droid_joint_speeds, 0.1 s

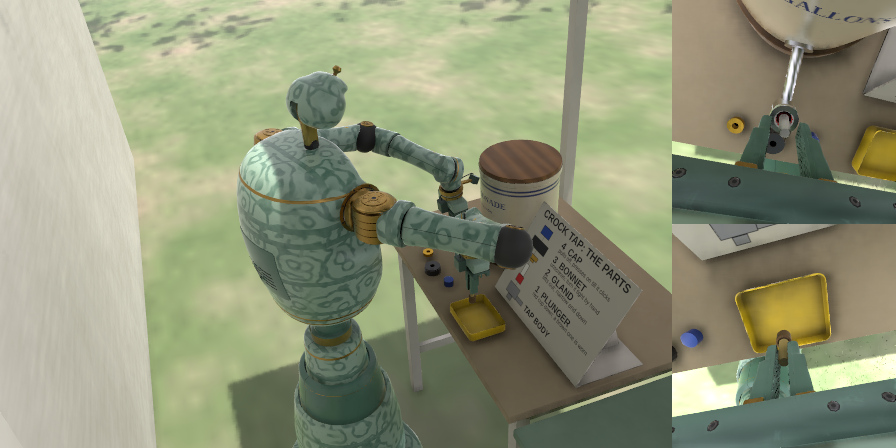R joints 92 65 -120 131 -134 80 -115, 308 -277 127, -1 1 -100, -30 -95 0, 10. L joints 80 1 -95 77 102 -94 88, 457 -58 144, 9 -3 -100, -31 -95 0, 29. Torso joints 417. Base. Camera -660 -1300 1341, 41 72 -56, 82 -56 -13

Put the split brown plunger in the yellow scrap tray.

[0.00, 0.00, 0.00, 0.00, 0.00, 0.00, 0.00, 1.00, 0.00, 0.00, 0.00, 0.00, 0.00, 0.00, 0.00, 0.55, 0.000, 0.000, 0.000, 0.00]
